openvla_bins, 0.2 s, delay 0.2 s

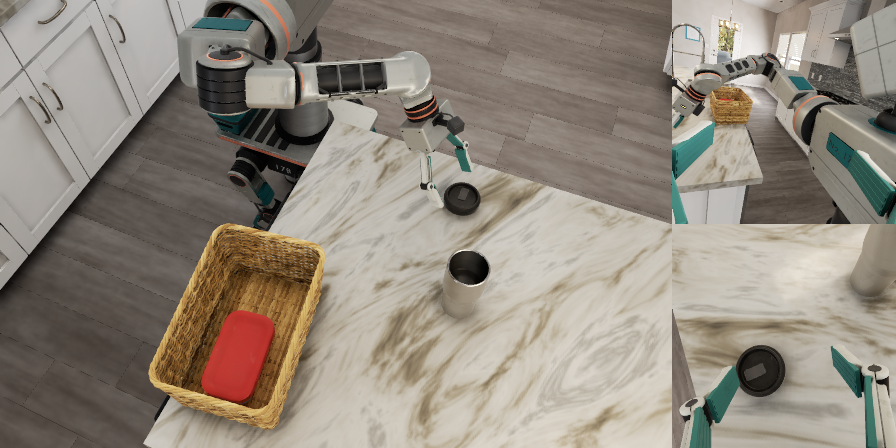R 243 -85 1271, 41 73 54, -61 66 -43, 106. L 247 -692 1357, -72 63 -30, -69 -59 41, 144. Camera 2049, -3 -55 -84

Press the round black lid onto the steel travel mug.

131 127 131 128 128 127 189 128 128 128 128 128 128 255
